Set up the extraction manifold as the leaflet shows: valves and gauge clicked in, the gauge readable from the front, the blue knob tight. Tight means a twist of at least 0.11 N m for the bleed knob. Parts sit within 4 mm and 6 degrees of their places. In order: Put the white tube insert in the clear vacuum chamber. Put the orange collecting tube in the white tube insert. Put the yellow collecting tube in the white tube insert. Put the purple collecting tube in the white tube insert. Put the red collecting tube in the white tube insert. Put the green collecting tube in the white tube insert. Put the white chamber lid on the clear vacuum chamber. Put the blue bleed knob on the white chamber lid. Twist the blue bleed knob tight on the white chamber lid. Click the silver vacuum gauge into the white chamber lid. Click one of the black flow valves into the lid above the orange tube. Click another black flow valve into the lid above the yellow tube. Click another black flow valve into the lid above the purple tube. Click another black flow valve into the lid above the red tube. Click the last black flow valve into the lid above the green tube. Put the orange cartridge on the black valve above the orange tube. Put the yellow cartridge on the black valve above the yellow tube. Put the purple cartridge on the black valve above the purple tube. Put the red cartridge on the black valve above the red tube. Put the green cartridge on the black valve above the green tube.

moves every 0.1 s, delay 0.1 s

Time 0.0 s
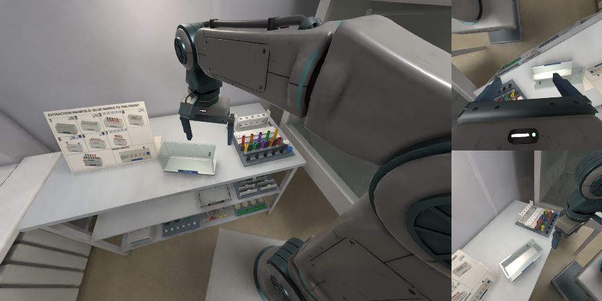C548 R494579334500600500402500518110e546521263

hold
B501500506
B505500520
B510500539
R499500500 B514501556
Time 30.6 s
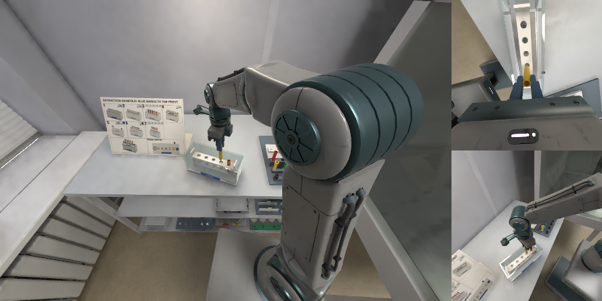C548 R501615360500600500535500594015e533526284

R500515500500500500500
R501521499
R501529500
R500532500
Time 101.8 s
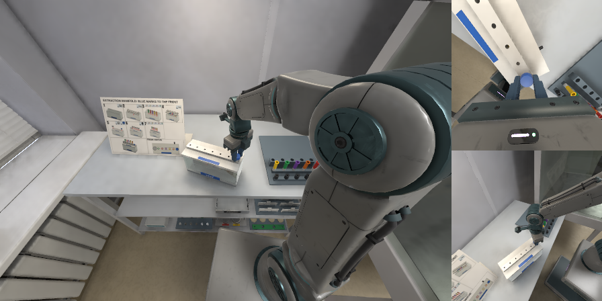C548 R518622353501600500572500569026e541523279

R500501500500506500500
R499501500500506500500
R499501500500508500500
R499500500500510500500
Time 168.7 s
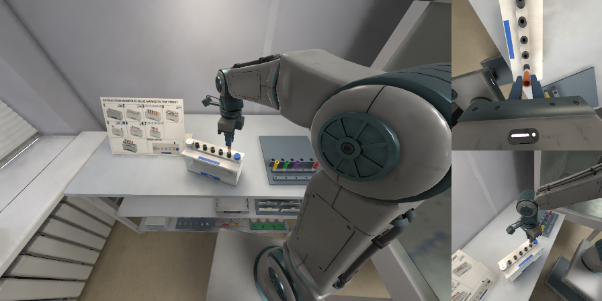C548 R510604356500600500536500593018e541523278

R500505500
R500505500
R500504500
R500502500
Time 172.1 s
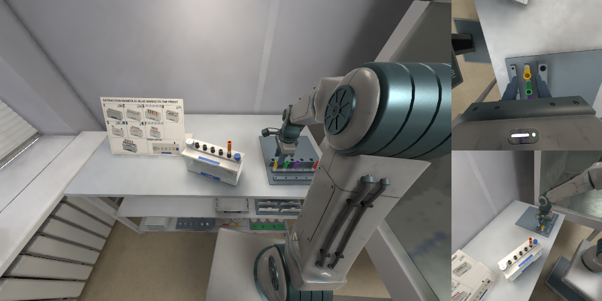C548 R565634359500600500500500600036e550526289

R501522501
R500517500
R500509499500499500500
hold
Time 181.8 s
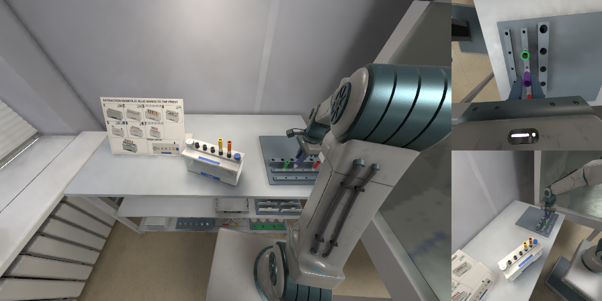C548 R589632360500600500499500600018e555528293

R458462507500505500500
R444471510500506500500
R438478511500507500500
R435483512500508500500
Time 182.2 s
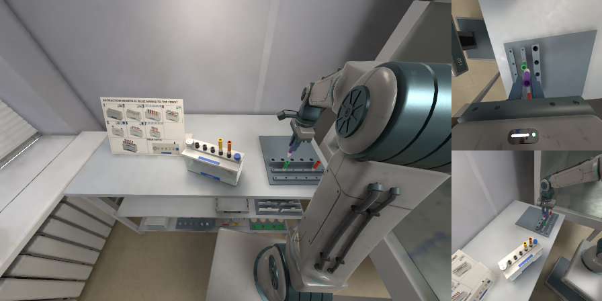C548 R573616362501600500505500600018e551524284

R434485512500507501500
R434485511500507501500
R435485511500507501500
R435485511500507500500
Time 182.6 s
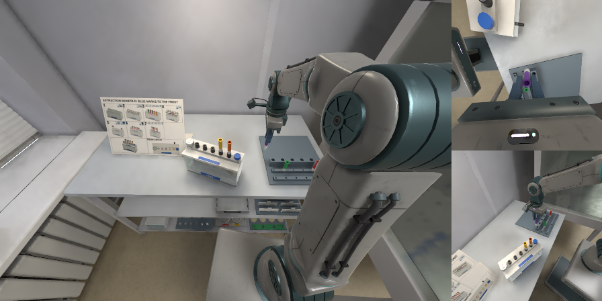C548 R546609367501600500516500599018e546524284

R435485511500507500500
R434485510500508500500
R435486508500509501500
R437487503500508501500
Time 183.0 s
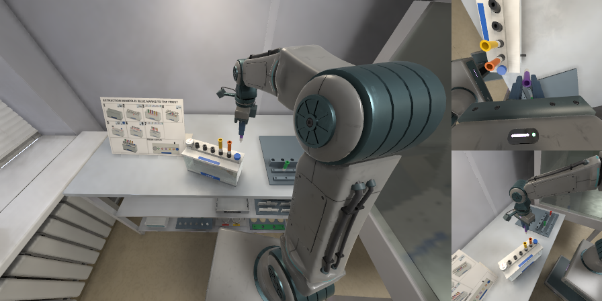C548 R519602372501600500527500596018e539526289

R442488496500506501500
R456493483500504500500
R472500475
R486508477
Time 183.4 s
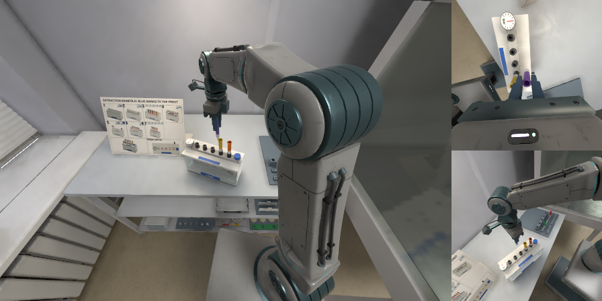C548 R496598370501600499535500593018e532528291

R493513485500501501500
R497511493
R500504497500500500500
hold
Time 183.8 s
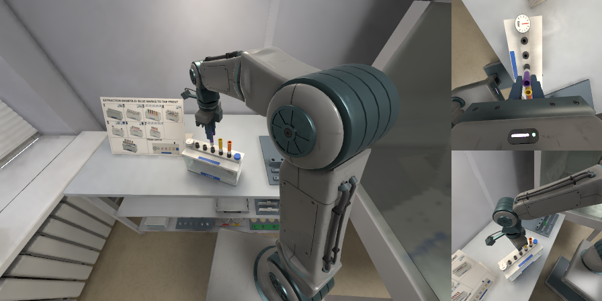C548 R492602363500600500537500593018e533527288

hold
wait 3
R500501500
R500503501
R500504501
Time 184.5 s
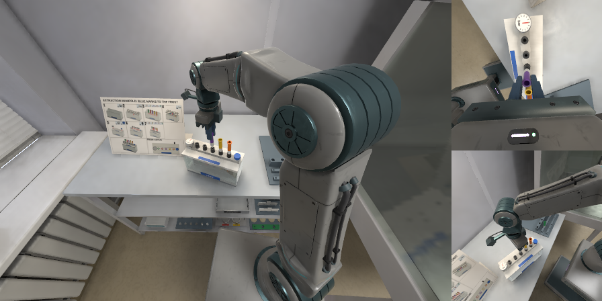C548 R492602363500600500536500593018e533527288

R501505500
R501505500
R500505500
R500505500
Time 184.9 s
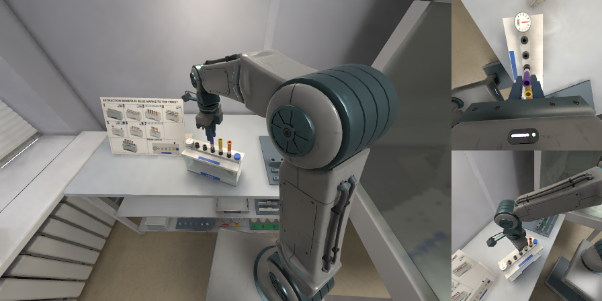C548 R492604363500600500536500593018e532527288

R500505499
R500504500
R500504500
R500504500
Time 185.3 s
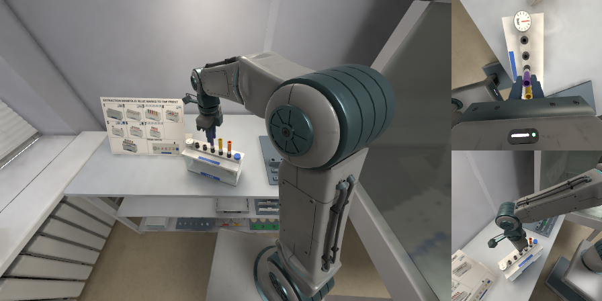C548 R492606363500600500536500593018e532527289

hold
hold
R500501500500500500514
R500501500500500500513
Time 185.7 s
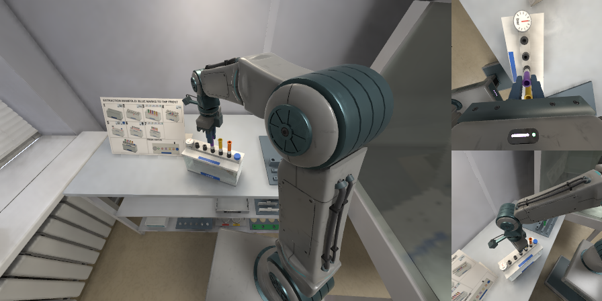C548 R492607363500600500536500593018e532527289

hold
hold
R501497500
R501487500
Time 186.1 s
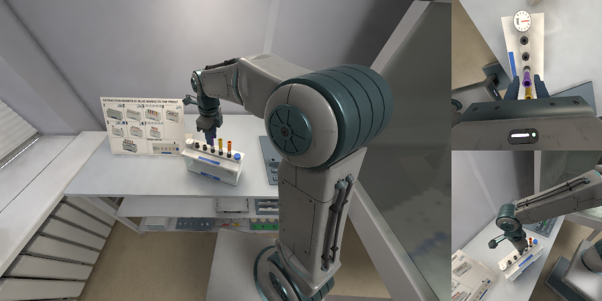C548 R492607363500600500536500593031e532527289

R502475500
R510469500
R522471500
R541484499500497500500
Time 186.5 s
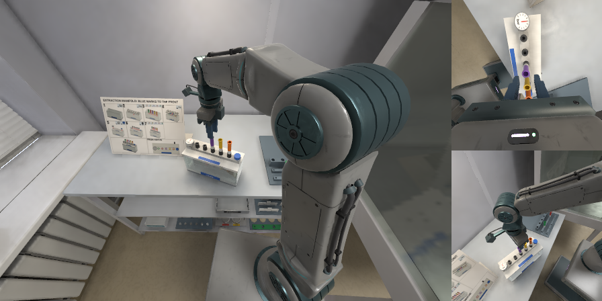C548 R495597363500600500536500593031e534526287

R555499499500494500500
R563512498500493500500
R563518499500494500500
R562520498500495500500
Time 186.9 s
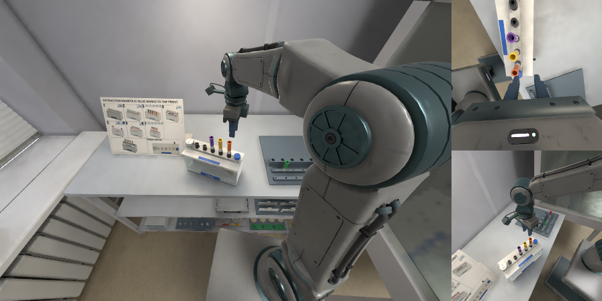C548 R517598363500600500529500596031e540524281

R562521499500495500505
R562521498500494499500
R562521498500494499500
R562521498500495499500
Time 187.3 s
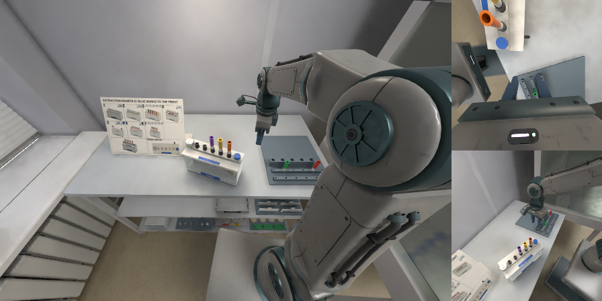C548 R542606362500600500521500598036e545523278

R562521499500495500500
R562521499500495500500
R562521498500494499500
R562521498500494499500
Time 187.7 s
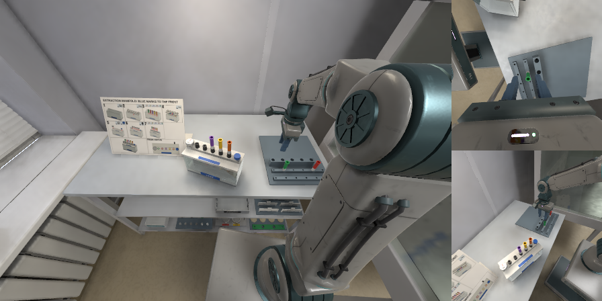C548 R568615361500600500514500599036e549524281

R562521498500494500500e510507524
R562522499500495500500
R561522498500494499500
R557522498500494499500
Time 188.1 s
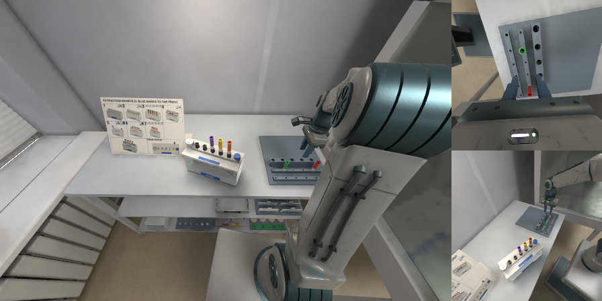C548 R593624360500600500506500600036e554527291

R550521498500495500500
R536519499
R522515500
R509508500
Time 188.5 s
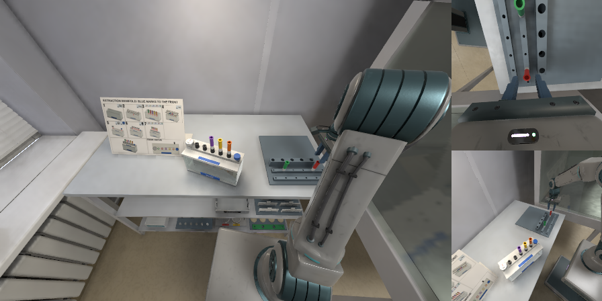C548 R612633360499600499500501600036e561532301

hold
R500500500
hold
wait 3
R500509499
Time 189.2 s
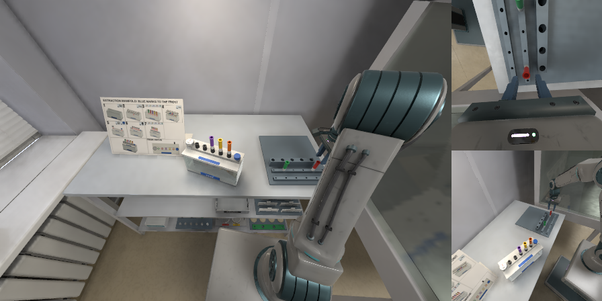C548 R613634360500600500500500600036e563533303

R500518499
R500522499
R500517500
R500510499
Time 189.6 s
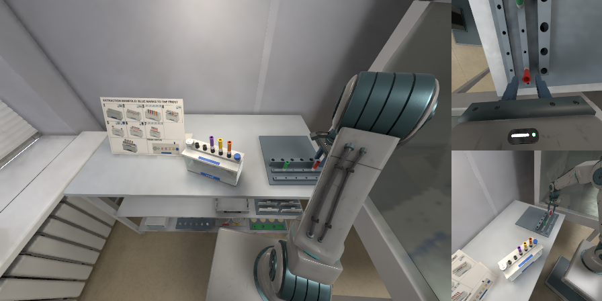C548 R613640360500600500500500600036e564534305

R500503500
hold
R500500500500500499464
R500500500
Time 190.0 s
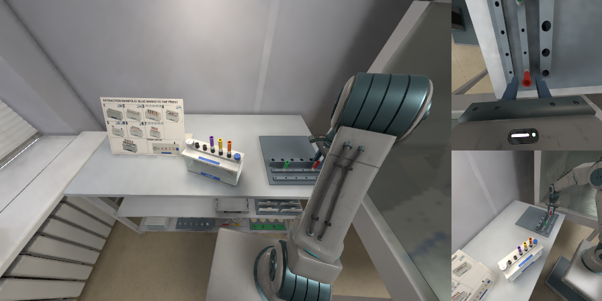C548 R613642359500600500500500600036e564535306

hold
hold
hold
hold
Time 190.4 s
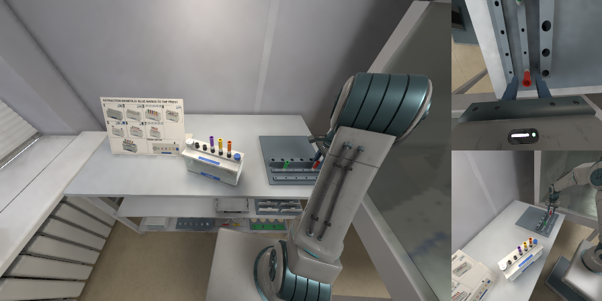C548 R613642359501600500500500600024e564535306

hold
hold
R500486500
R497473501
R484462503
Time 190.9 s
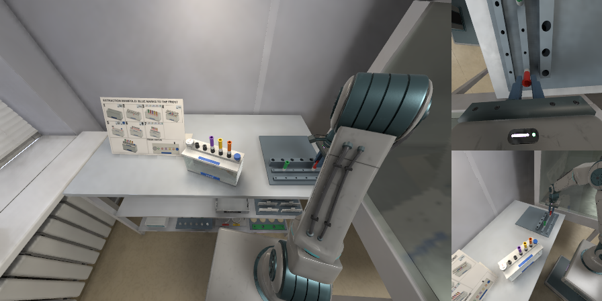C548 R613641359501600500500500600018e564534305

R469462505500501501500
R455466507500503500500
R445472508500505500500
R438479509500506500500
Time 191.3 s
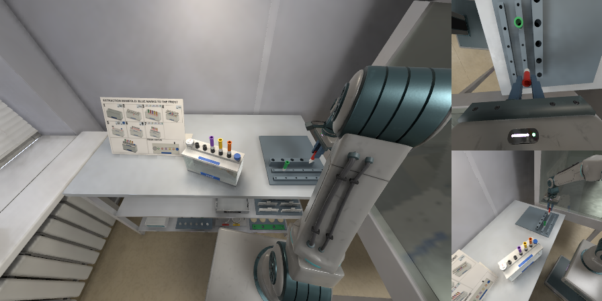C548 R602626361501600500502500600018e557529296

R436483510500506501500
R436485510500505501500
R436485511500505501500
R435485510500505500500
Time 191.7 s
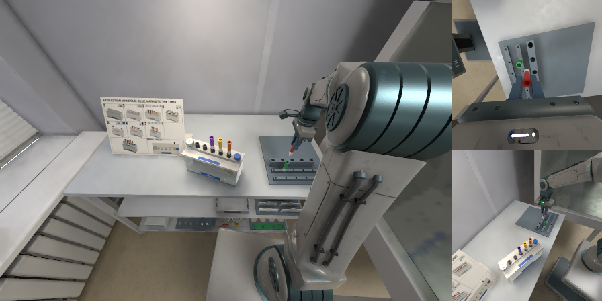C548 R576618365501600500510500599018e550526289

R436486510500505500500
R436486510500505501500
R436485510500506501500
R436485510500506500500
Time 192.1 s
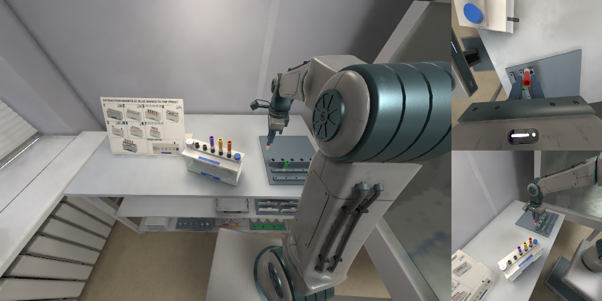C548 R550612370501600500517500598018e544525287

R435486510500505500500
R436486510500505501500
R436486509500505501500
R436486508500505500500
